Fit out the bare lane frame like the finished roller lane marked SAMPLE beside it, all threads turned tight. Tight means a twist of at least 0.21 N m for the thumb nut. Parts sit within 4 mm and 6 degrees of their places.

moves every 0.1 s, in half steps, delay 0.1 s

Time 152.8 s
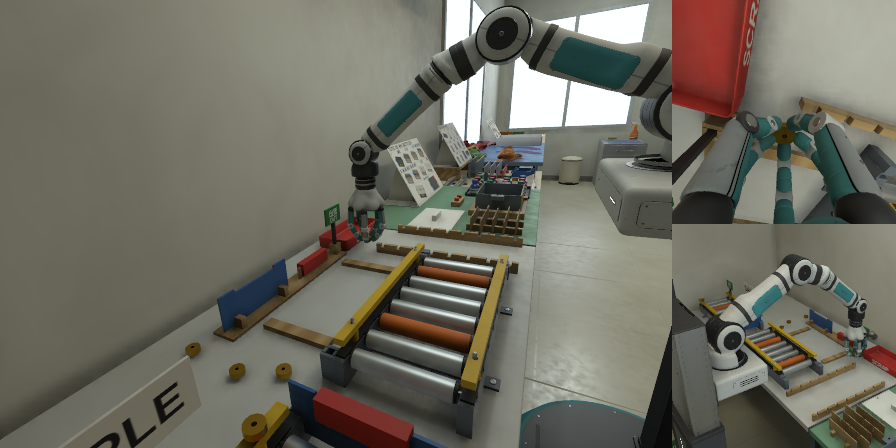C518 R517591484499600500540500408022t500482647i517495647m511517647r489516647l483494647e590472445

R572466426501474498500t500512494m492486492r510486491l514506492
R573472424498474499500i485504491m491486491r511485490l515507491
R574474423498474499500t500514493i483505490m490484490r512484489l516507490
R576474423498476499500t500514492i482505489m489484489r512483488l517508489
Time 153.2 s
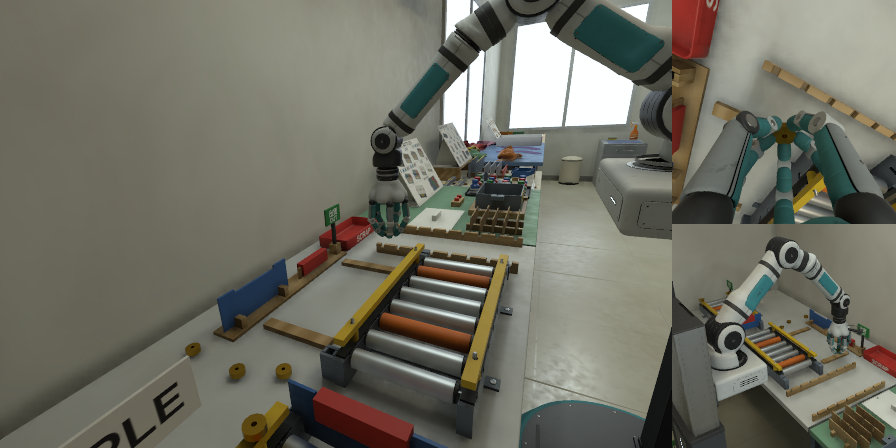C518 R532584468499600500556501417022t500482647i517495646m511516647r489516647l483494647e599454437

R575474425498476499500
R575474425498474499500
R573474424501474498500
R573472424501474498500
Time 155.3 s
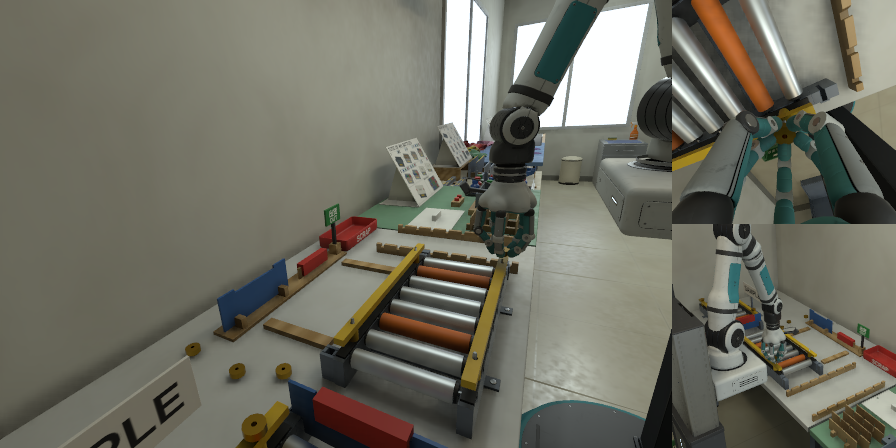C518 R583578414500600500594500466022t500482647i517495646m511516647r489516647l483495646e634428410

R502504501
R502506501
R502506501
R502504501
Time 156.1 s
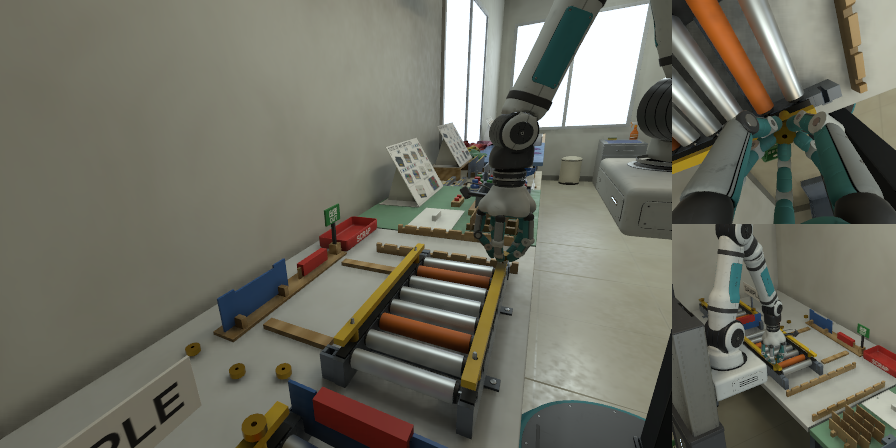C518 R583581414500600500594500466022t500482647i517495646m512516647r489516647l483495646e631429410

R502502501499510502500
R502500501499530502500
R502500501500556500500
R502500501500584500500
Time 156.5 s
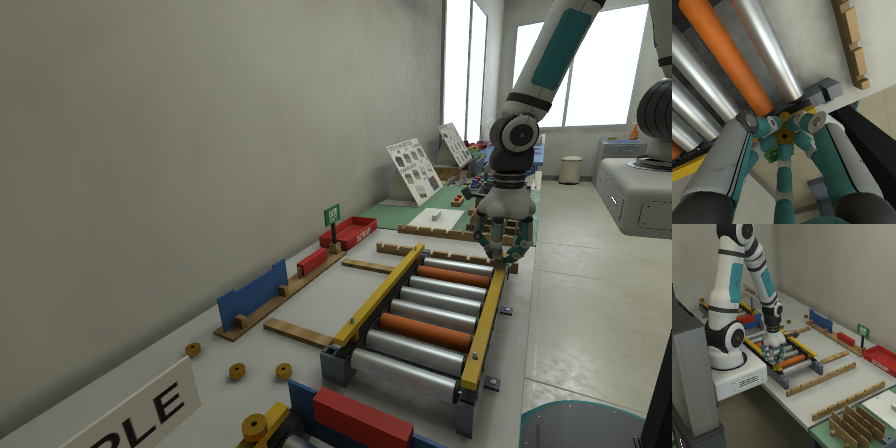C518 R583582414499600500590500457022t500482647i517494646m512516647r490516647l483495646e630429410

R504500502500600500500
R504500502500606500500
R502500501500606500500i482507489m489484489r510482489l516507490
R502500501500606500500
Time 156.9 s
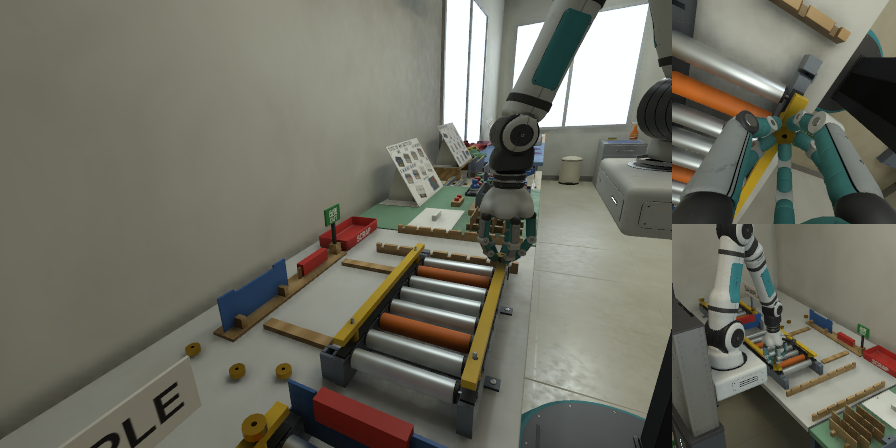C518 R583582414500600500543500410022t500482647i517494646m512516646r490516647l483495646e630429410

R504500502500608500500
R504500502500608500500
R502500501499606502500
R502500501499606502500
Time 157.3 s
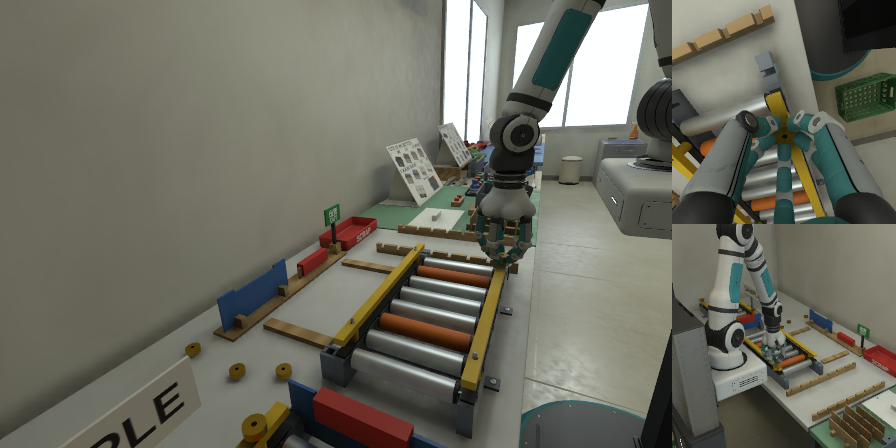C518 R583582414500600500467500406022t500482647i517495646m512516646r489515647l483495646e630429410

R502500501500608500500
R502500501498608499500
R502500501497606501500
R502500501499606502500
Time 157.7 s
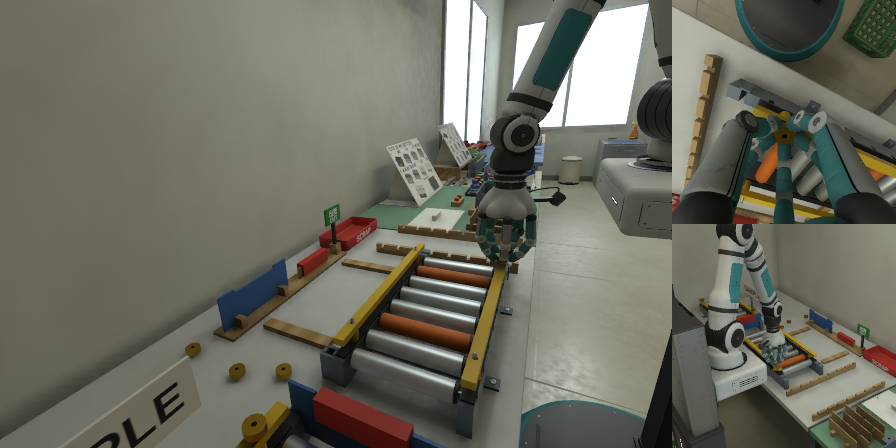C518 R583582414500600500410500457022t500482647i517495646m512516646r489515647l483495646e630429410

R502500501500606500500
R502500501500608500500
R502500501500608500500
R502500501499606502500
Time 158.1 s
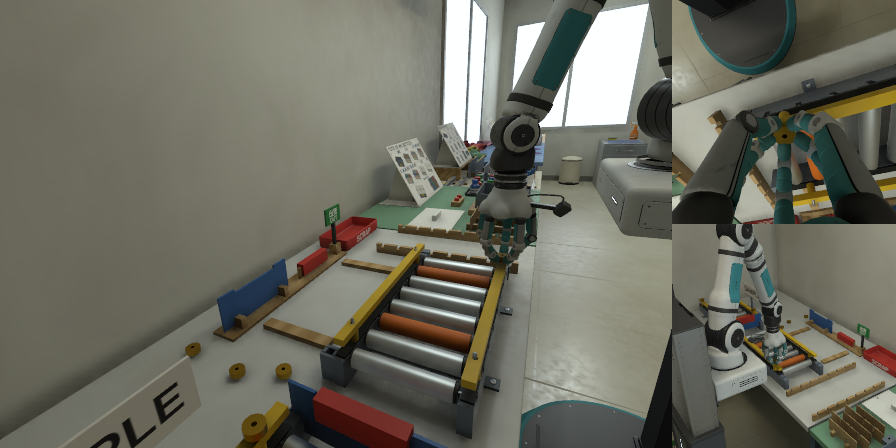C518 R583582414500600500405500533022t500482647i518495646m512516646r489515647l483495646e630429410

R502500501499606502500
R502500501500608500500
R502500501498608499500
R502500501499606502500
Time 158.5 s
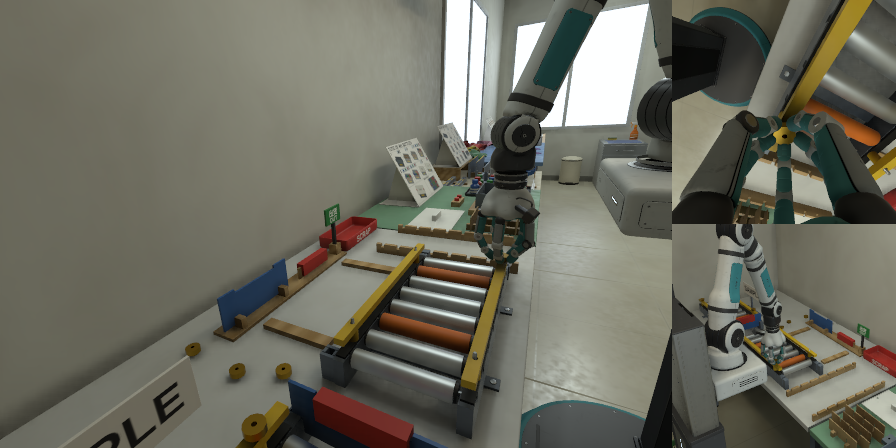C518 R583582414500600501456499590022t500482647i518495646m512516646r489515647l483495646e630429410

R502500501499606502500
R502500501500606500500
R502500501500608500500
R502500501500608500500
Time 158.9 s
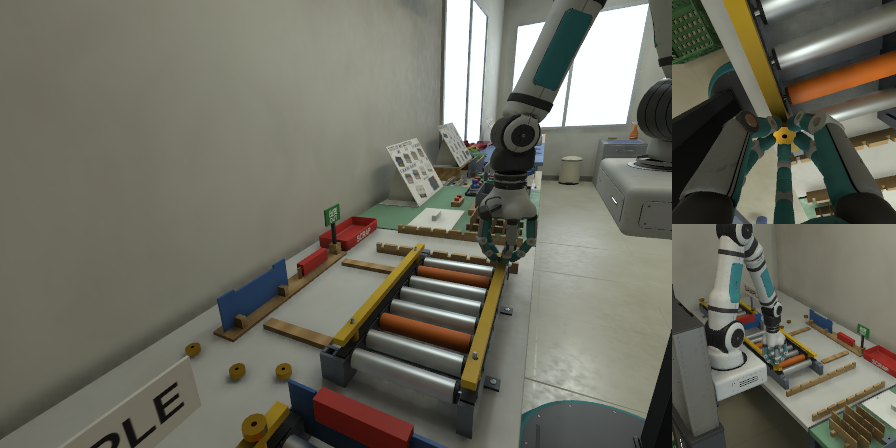C518 R583582414500600500532500595022t500482647i518495646m512516646r489515647l483495646e630429410

R501500503499606502500
R501500503499606502500
R502500501500602500500
R502500501500568500500
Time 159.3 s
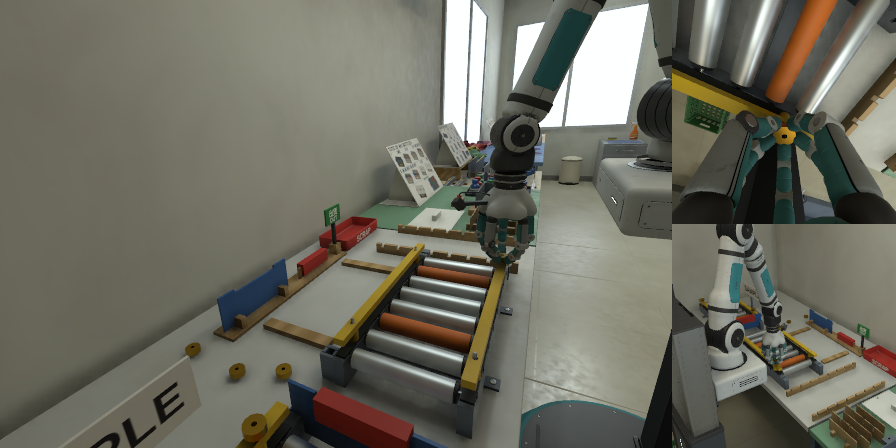C518 R583582414499600500590500544022t500482647i517495646m512516646r489515647l483495646e630429410

R502500501500528500500
hold
hold
Rt501511495i485505492m491487492r508485492l513506493
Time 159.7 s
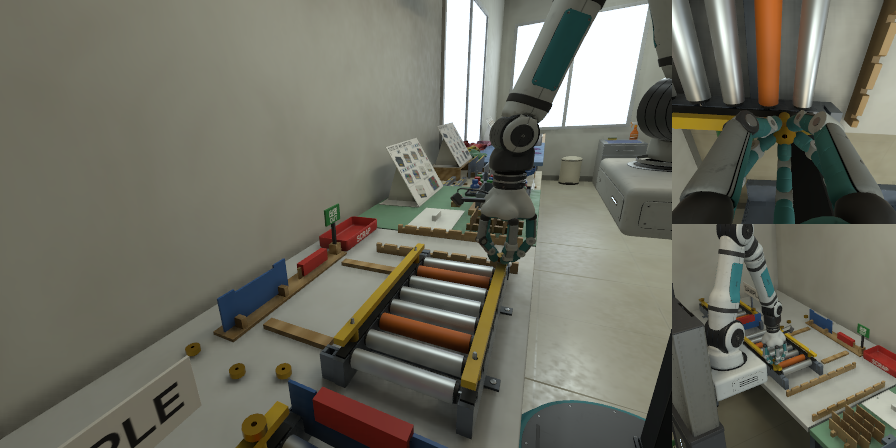C518 R583582414500600500599500515022t500482647i518495646m512516646r489515647l483495646e630429410

R502500501500498500500t500504498i494502497m496495497r503494497l505502497
Rt500499500i501500500m501500500r500501500l499500500
R502500501500496500500
R502500501500488500500t500499500m501500500r500501500
R502500501500474500500i500500499m500501500r499500500l499500500
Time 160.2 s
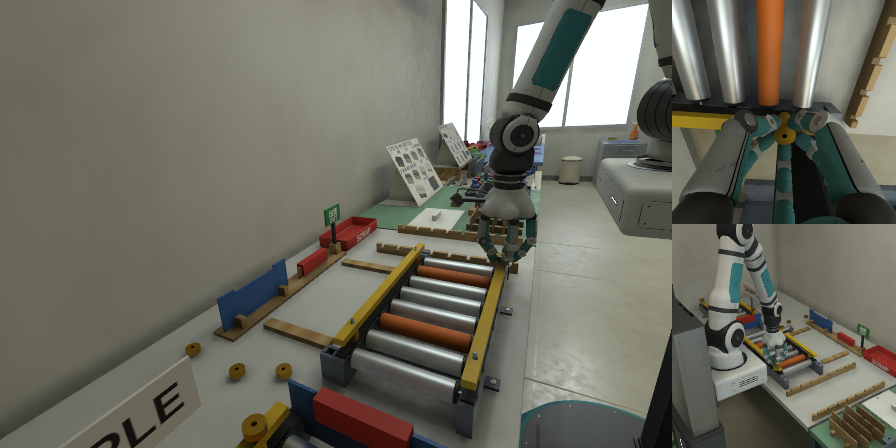C518 R583582414500600500598500517025t500480647i519494647m513518647r488517648l481494647e630429410

R502498501500442500500t500498499i502499499m501502499r498502499l498500499
R504498502500410500500t500495499i505498499m503504499r497504499l495499499
R504498502499394502500i505497500l494499500
R504498502499392502500t500497500i503498500m501502500r498502500l496499500
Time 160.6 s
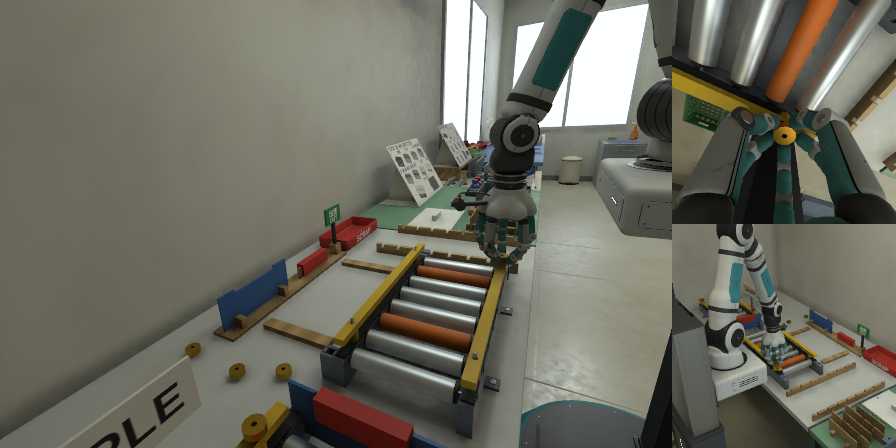C518 R583582414500600500579500562032t500477646i522494646m514520646r486519647l479493646e630429410

R502498501500392500500m500499500
R502498501500390500500i499500500
R502498501500390500500l501500500
R504498502500392500500
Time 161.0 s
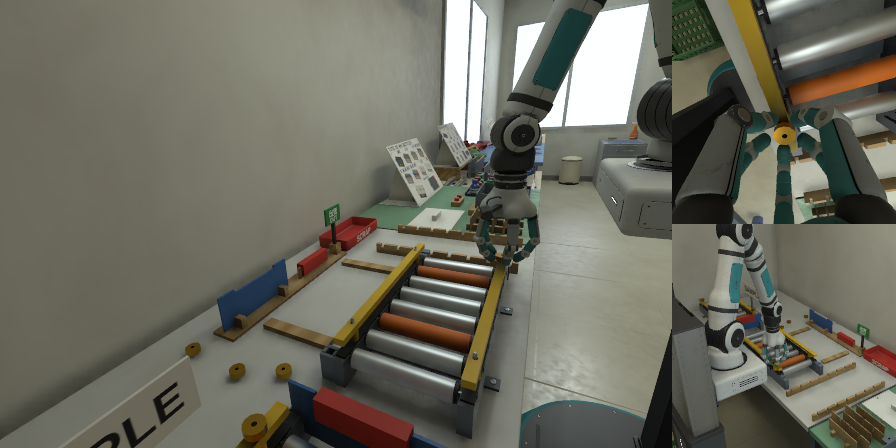C518 R583582414499600500510500599034t500475646i524492646m515520646r485520647l476493646e630429410

R504498502500392500500
R502498501500392500500
R501500503500392500500
R501500503502390501500
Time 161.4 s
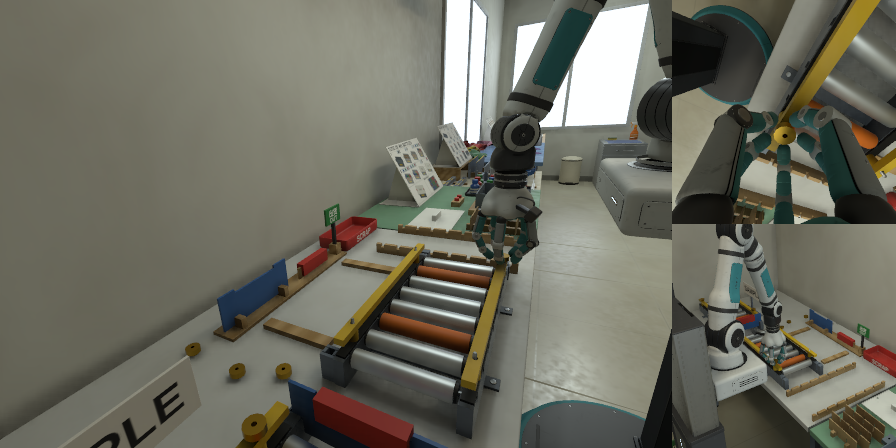C518 R583582414500600500436500577034t500475646i524492646m515520646r485520647l477493646e631429410

R501500503502390501500
R502498501500392500500
R502498501500392500500
R502498501500392500500
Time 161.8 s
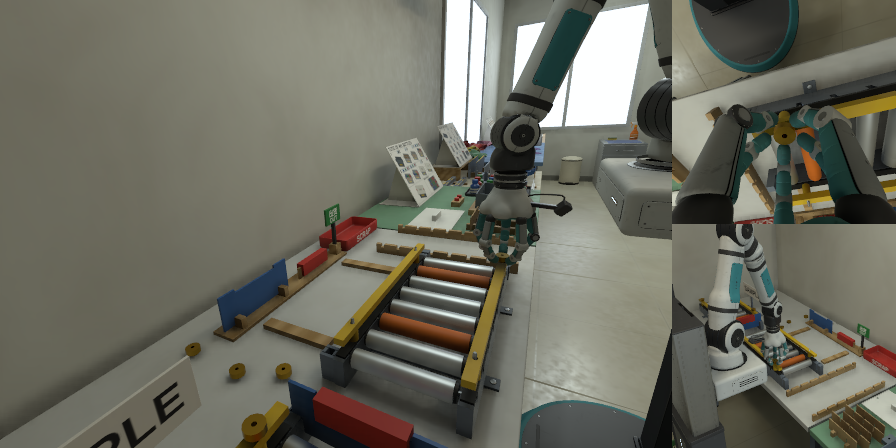C518 R583582414499600500400499508034t500475646i523492646m515520646r485520647l477493646e630429410

R502500501500392500500
R501500503500392500500
R501498503502390501500
R502498501502390501500
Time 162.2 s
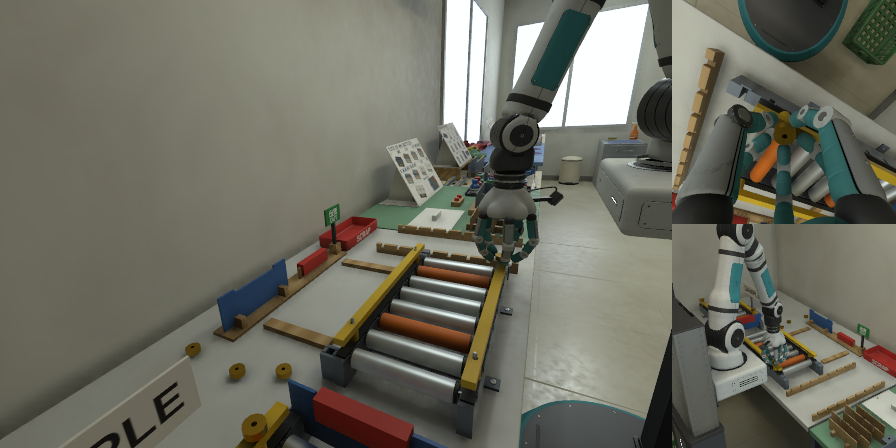C518 R583582414500600500425499434034t500475646i523492646m515520646r485520647l477493646e630429410

R502498501500392500500
R502500501500392500500
R502500501502392501500
R502500501502392501500
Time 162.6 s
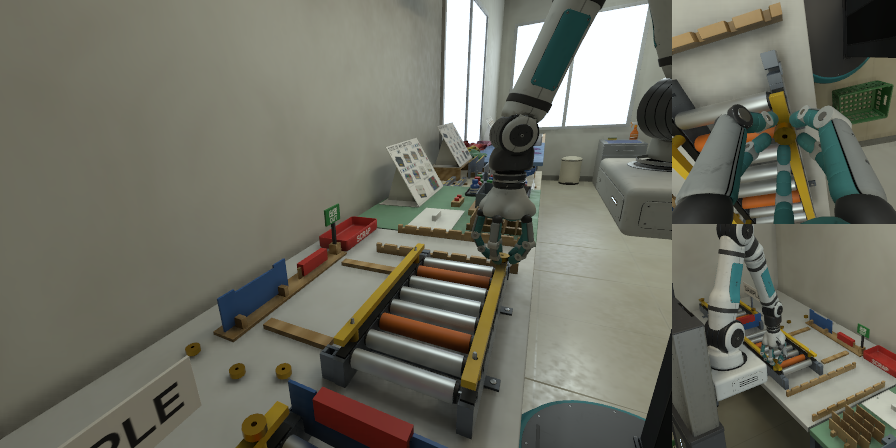C518 R583582414499600500495500400034t500475646i523492646m515520646r485520647l477493646e630429410

R500498500500392500500
R502498501500390500500
R502498501500390500500
R503498499500392500500
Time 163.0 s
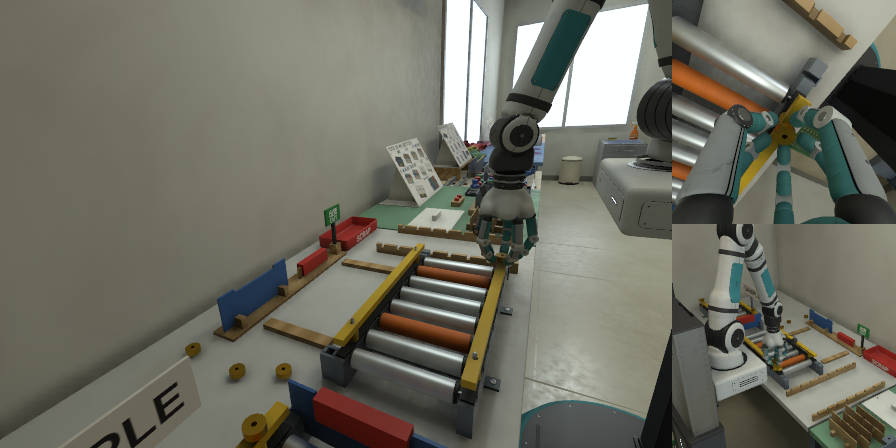C518 R583582414500600500568500427034t500475646i523492646m515520646r485520647l477493646e630429410

R502500501500412500500
R502500501500454500500
R502498501500486500500
hold
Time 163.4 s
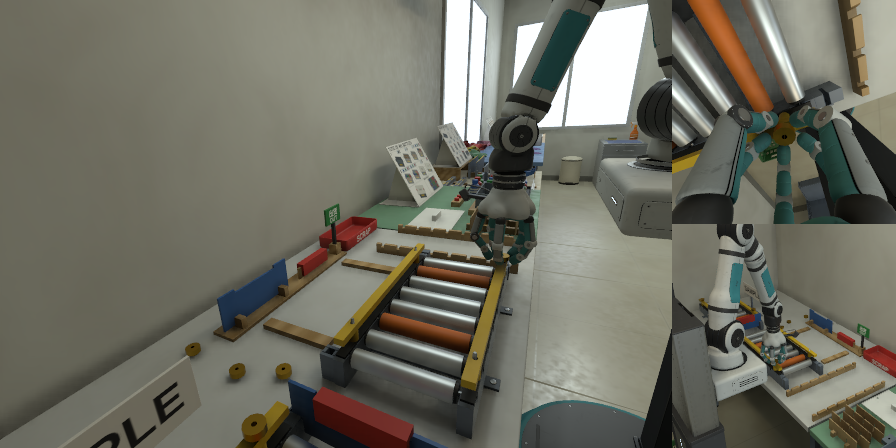C518 R583582414500600500595500469034t500475646i523492646m515520646r485520647l477493646e630429410

hold
Rt500503500i498501500m499499500r502498500l502500500
R502500501500502500500t500505500i496501500m498497500r503496500l504501500
R502500501500508500500r503496500
R502500501500518500500t500505500i496501500m497497500r503496500l504501500
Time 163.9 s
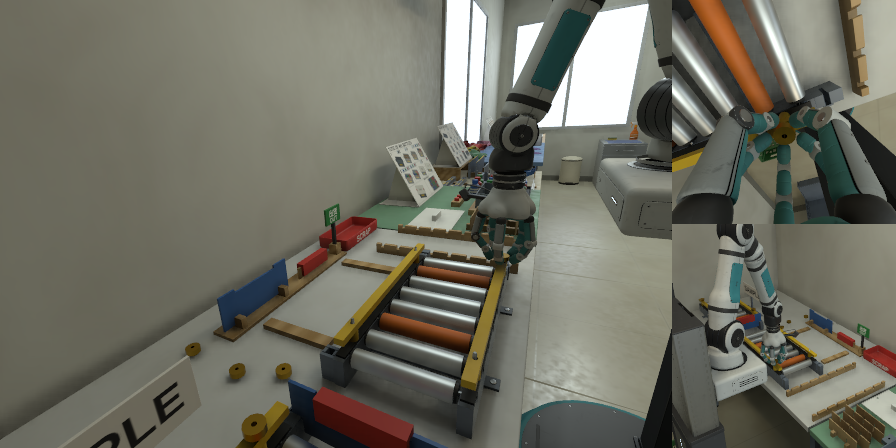C518 R583582414500600500595500469030t500478647i522493646m514519646r486519647l478493646e630429410

R501498503499552502500t500505500i496502500m497497500r503496500l504501500
R503498503499588502500t500505500i501500500m497497500r503495499l504501500
R504500502500606500500t500502499i498501499m498498499r502496498l502501499
R504500502500608500500t500506496i491503495m494493495r507490494l508503495
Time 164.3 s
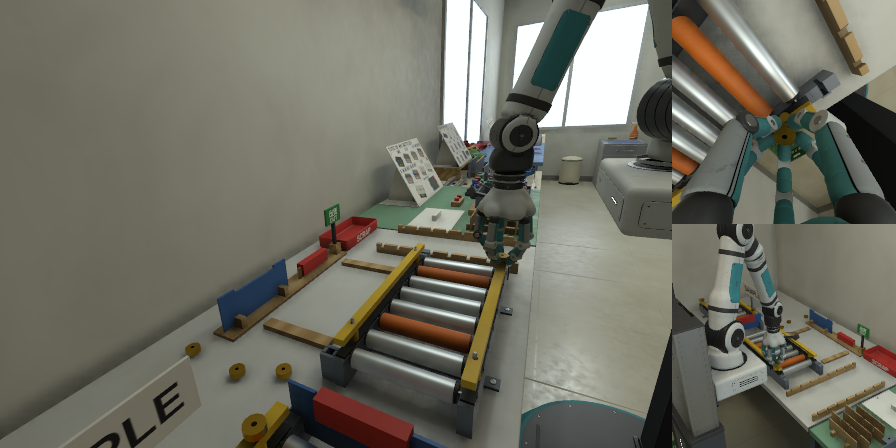C518 R583582414499600500577500437024t500482647i520493647m513517647r488516648l481494647e630429410

R504500502500608500500t500511493i484505492m490488491r510485490l515505491
R504500502500610500500t500513493i483506491m488486490r512484489l517506490
R502498501500610500500r511484488
R502498501500610500500l515506491
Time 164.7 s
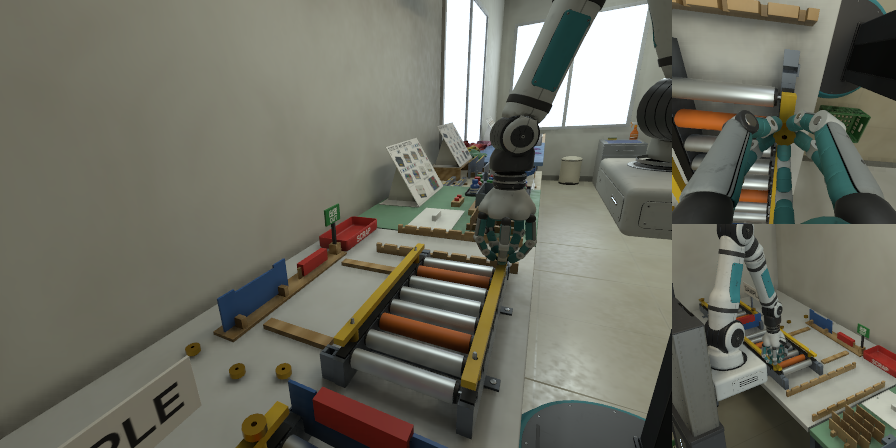C518 R583582414499600500509500400021t500483646i518494646m512515646r489515647l483494646e630429410

R502498501500610500500i485504491
R502498501500610500500r511484489
R502498501499608502500
R502498501499608502500
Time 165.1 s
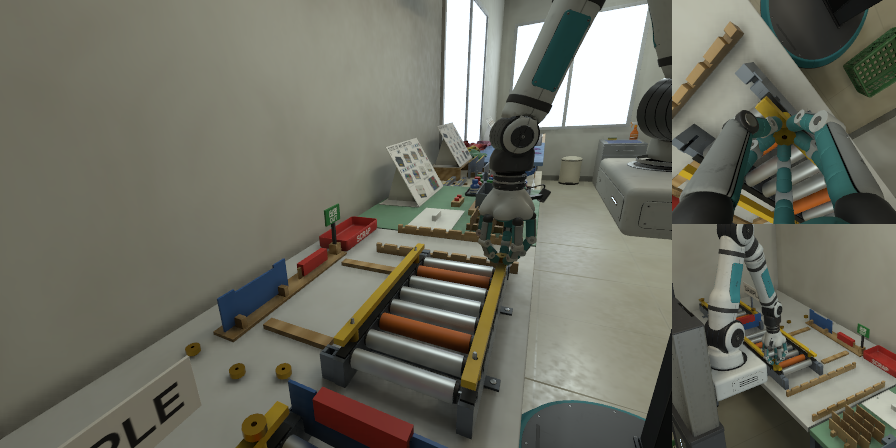C518 R583582414500600501434501425021t500483646i518494646m512515646r489515646l483494646e629429410

R502498501499610502500
R502498501498608499500
R502498501498606499500
R502498501499606502500t500512493m487488490l515507491
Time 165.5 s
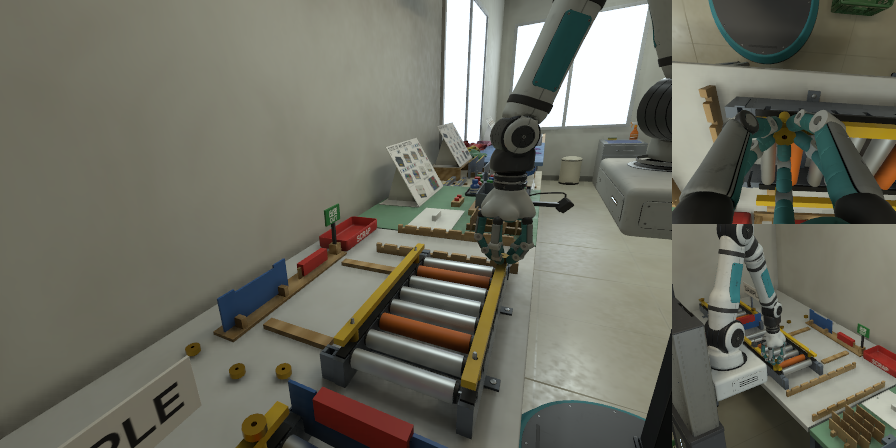C518 R583582414500600500400500494021t500483646i518494646m512515646r489515646l483494646e630429410

R502498501499604502500
R502498501500604500500
R502498501500606500500
R502498501500606500500
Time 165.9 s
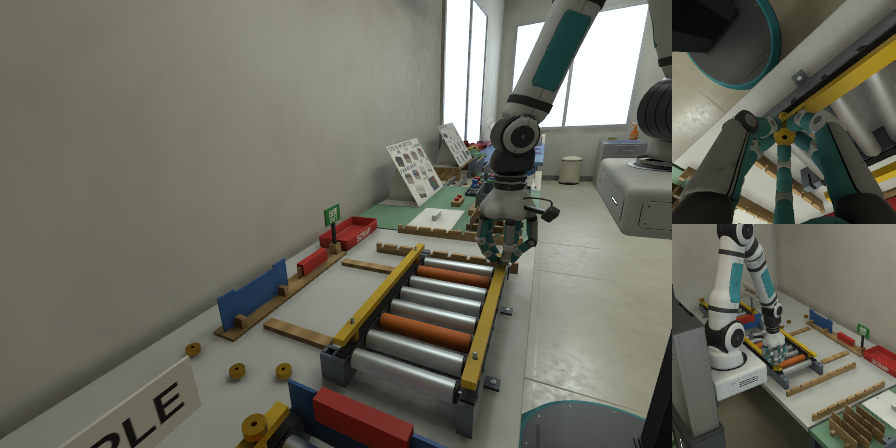C518 R583582414500600500424500565021t500483646i518494646m512515646r489515646l483494646e630429410

R502498501499606502500
R502498501499608502500
R502498501500608500500
R502498501500608500500
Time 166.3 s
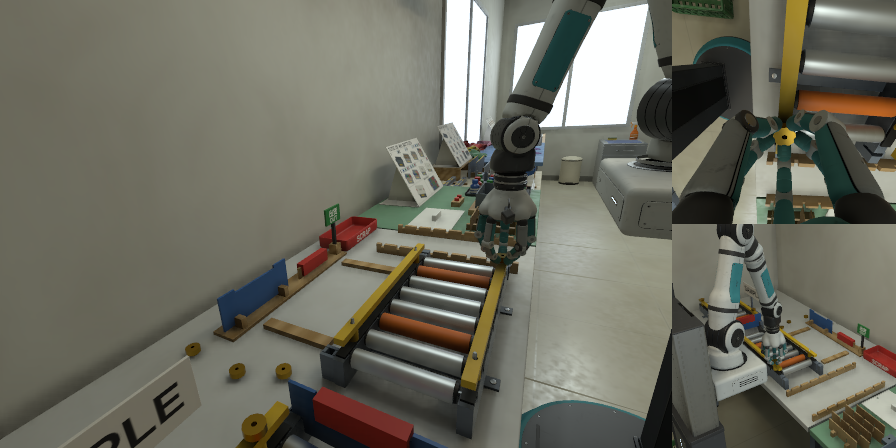C518 R583583414499600500493500600021t500483646i518494646m512515646r489515646l483494646e630429410

R502498501500610500500
R501498503499610502500
R501498503499610502500
R502498501500610500500i485504492m487489491r510484489l515508491
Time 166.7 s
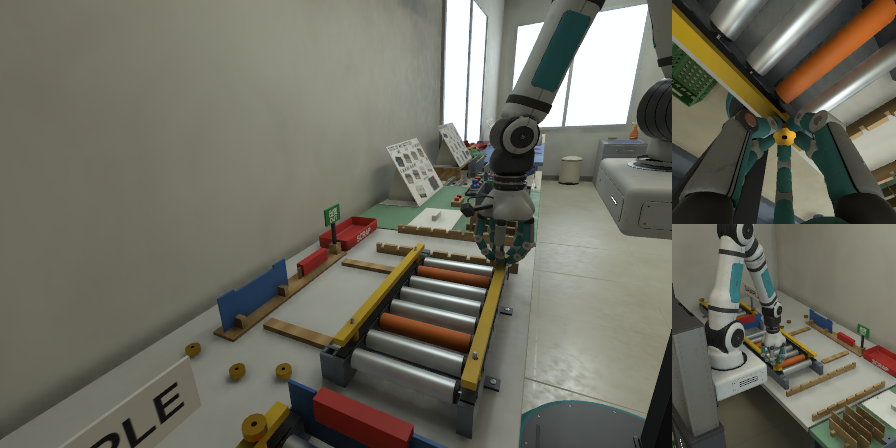C518 R583583414500600500566500575021t500483646i518494645m512515646r489515646l483494646e629429410

R502498501500600500500
R502498501500560500500
hold
hold
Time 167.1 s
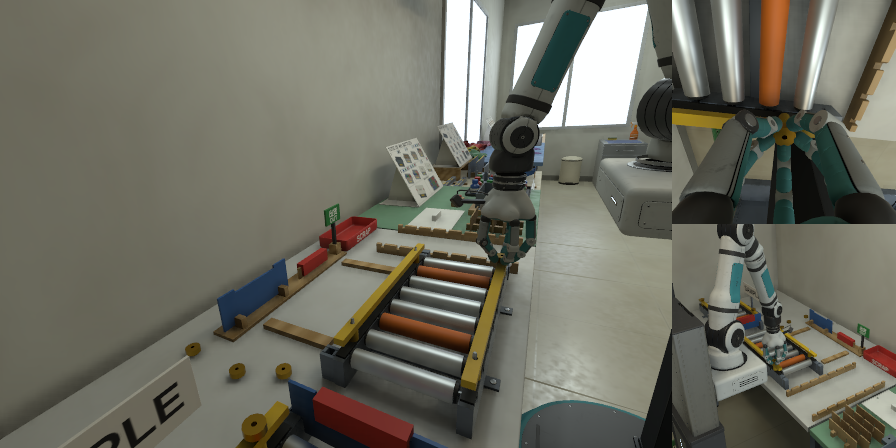C518 R583583414500600500598500518021t500483646i518494646m512515646r489515646l483494646e629429410

R504498502500500500500i486504493m488489491r510485490l514508492
Rt500506497i493502496m494495496r505492495l507504496
Rt500499500i499500500m500500501r501500500l501500500
R504498502500498500500i501500500m500501500r500501500l499500500
R504498502500496500500
R502498501500488500500t500500499i501500499m500501499r499500499l499500499
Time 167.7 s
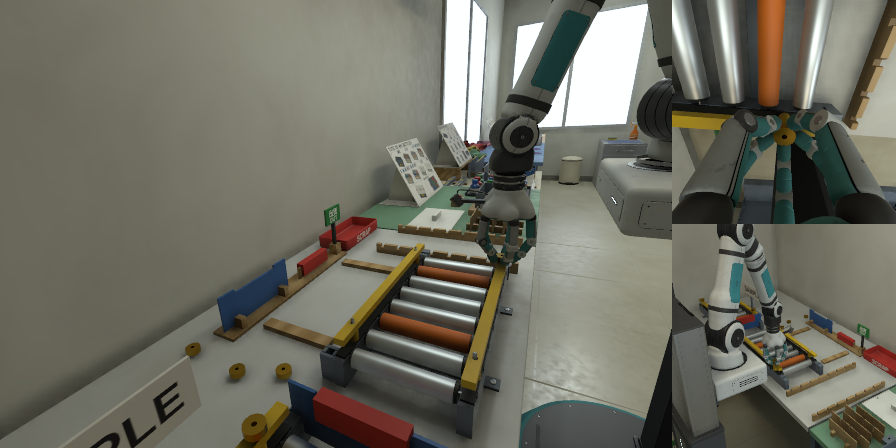C518 R583582414500600500598500518024t500481646i519494646m513516647r488516647l481493646e629429410

R502498501500474500500t500499499i501500499m501501499r499501499l499500499
R502496501500442500500t500496500i503499500m502503500r498503500l497499500
R504496502500410500500t500496500i504498500r498503500l497499500
R504498502500396500500i502499500m501501500l498500500
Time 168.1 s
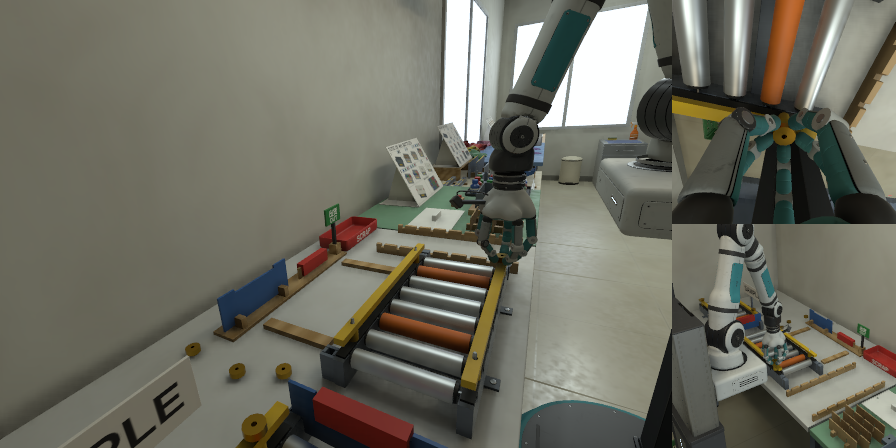C518 R583582414500600500592500539027t500479646i521494646m514518646r487518646l480493646e630429410

R502498501499392502500l499500500
R502498501499392502500t500499500i500500501m500500501
R502498501500392500500m500501501l499500501
R502498501500392500500t500499501
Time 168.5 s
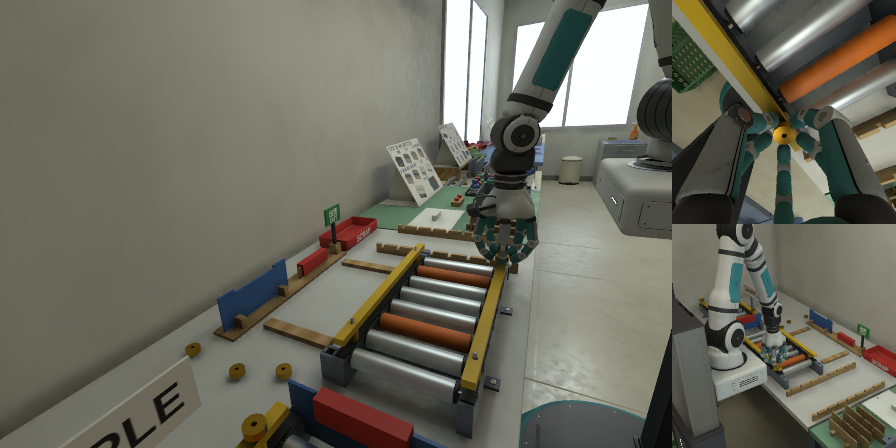C518 R583582414499600500538500593032t500476646i523493646m515519646r486520646l478492646e630429410

R502498501500392500500
R504500502500392500500
R504500502500392500500i501500500
R501498503500392500500
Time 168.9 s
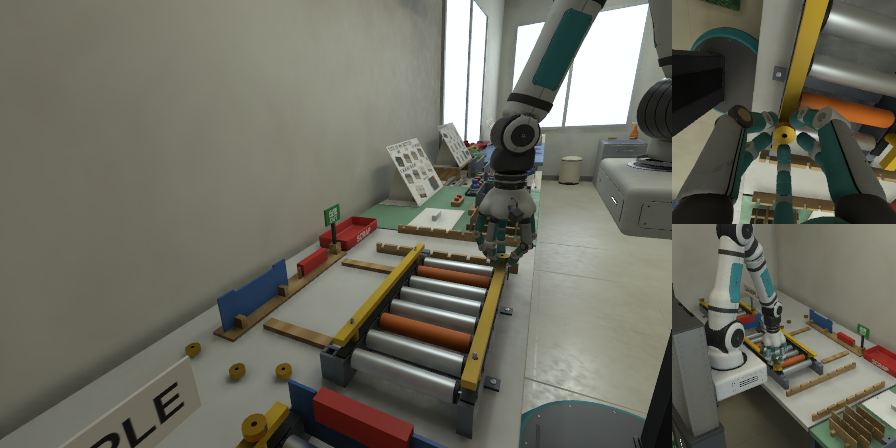C518 R583582414500600500460500592033t500475647i523493647m515520647r485520646l477492647e630429410

R501498503500392500500
R501498503502392501500
R502500501502392501500
R502500501500392500500
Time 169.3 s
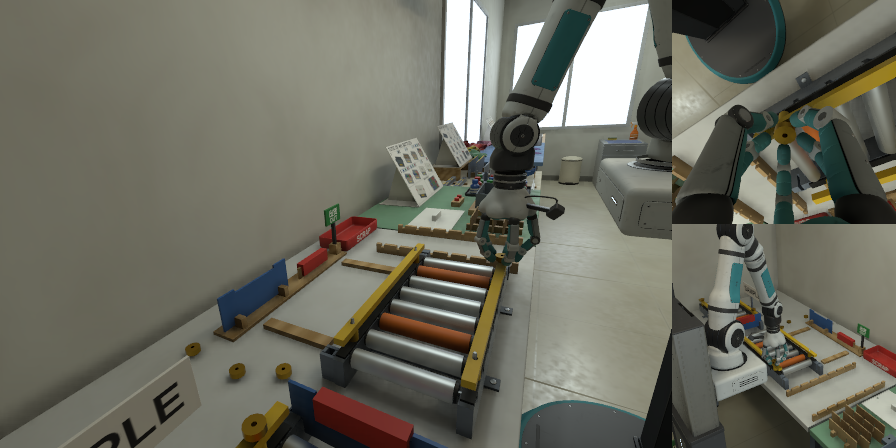C518 R583582414500600500407500536033t500475647i524493647m515520647r485520646l477492647e630429410

R502500501500392500500
R501498503500392500500
R502498501500392500500
R502498501500392500500
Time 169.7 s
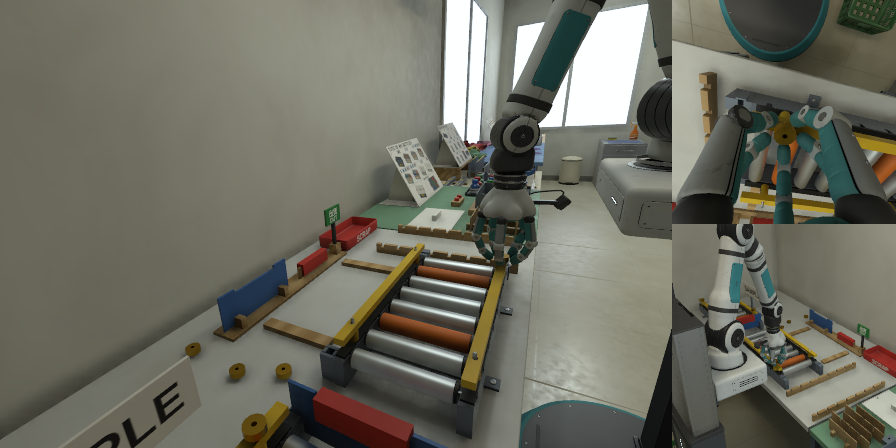C518 R583582414499600500409499459033t500475647i524493647m515520647r485520646l477492647e630429410

R502498501502392501500
R502500501502392501500
R500500500500392500500
R500498500500392500500
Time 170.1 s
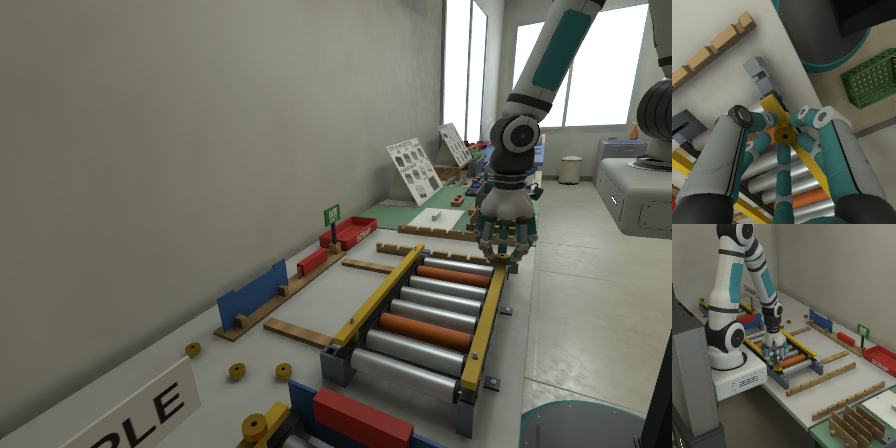C518 R583582414499600500466500406033t500475647i524493647m515520647r485520646l477492647e630429410

R502498501500392500500
R502498501502392501500
R502500501502392501500
R502500501500392500500
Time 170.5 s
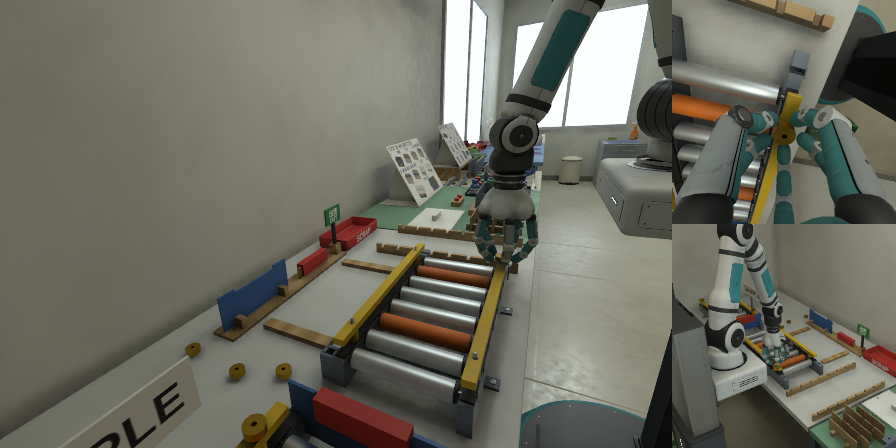C518 R583582414500600500543500410033t500475647i524493647m515520647r485520646l477492647e630429410

R502500501500392500500
R502498501500412500500
R504498500500454500500
hold
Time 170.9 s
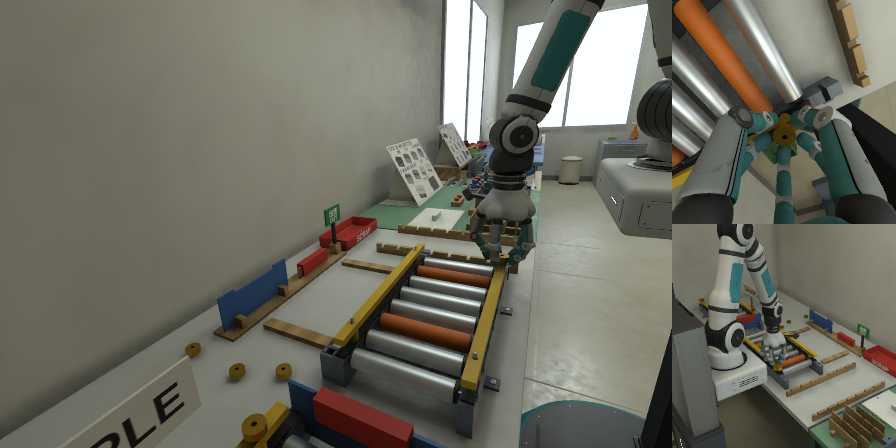C518 R583582414500600500593500463033t500475647i524493647m515520647r485520646l477492647e629429410

hold
R502498501500500500500
Rt500504500i497501500m498498500r502498500l503501500
R499498502t500506500i495501500m497496500r503496500l505502500
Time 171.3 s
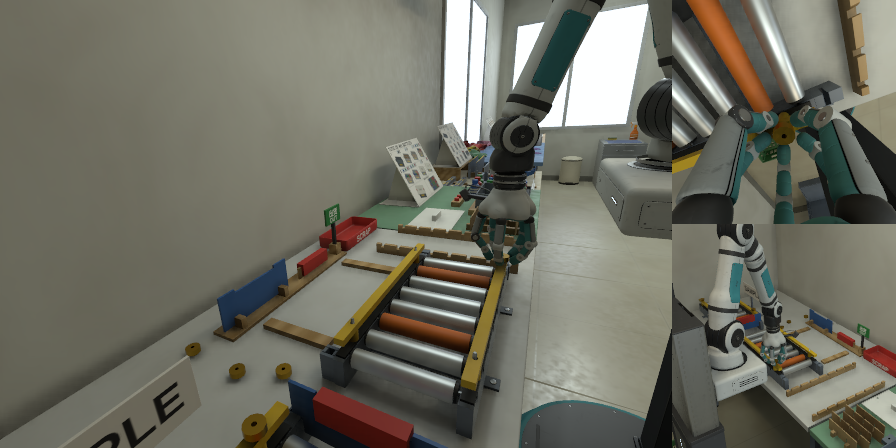C518 R583582414500600500595500468033t500475647i524493647m515520647r486520646l477492647e630429410

R499500502500504500500t500506500m497496500l505502500
R502500501500508500500t500506500i495501500m497496500r503496500l505502500
R502498501500530500500t500506500i495502500m500499500r500500499l505502500
R502498501500568500500t500502499i497501499m498497499r502498499l503501499
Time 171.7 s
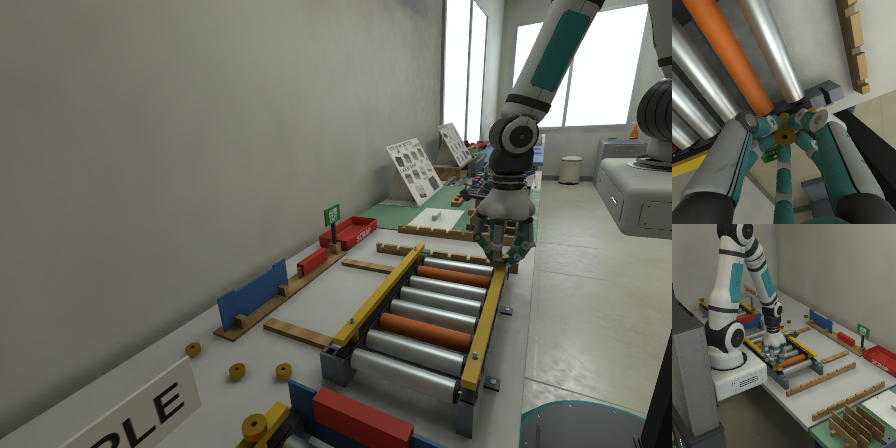C518 R583582414500600500593500464024t500482648i520493647m513517647r488517647l481494647e629429410

R504500502500598500500t500507495i491504494m493491494r506491494l510502494
R504500502500608500500t500511493i484506490m488485490r510486491l516504490
R504500502500608500500t500513492i482507489m486484488r511485490l518504489
R504498502499610502500m487485489
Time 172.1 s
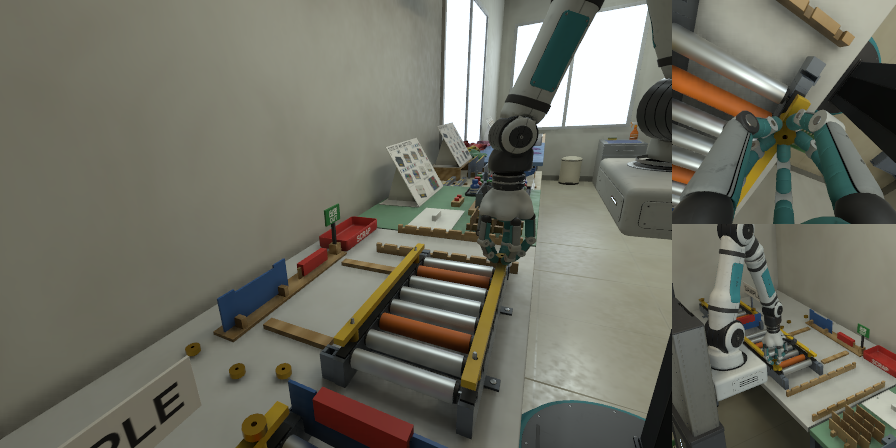C518 R583582414500600500548500412021t500483646i518493646m512515647r488515646l483495646e629429410

R504498502499610502500r511487491
R502498501500610500500
R502498501500610500500
R502498501500608500500
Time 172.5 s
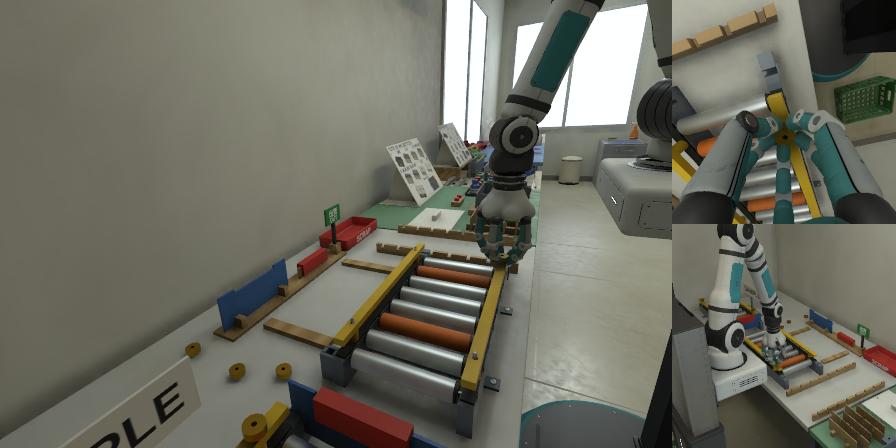C518 R583583414500600500470500405021t500483646i518493646m512515646r488515646l483495646e629429410

R502498501500608500500
R502498501500610500500
R502498501499610502500i484508490l518503490
R500498500499608502500
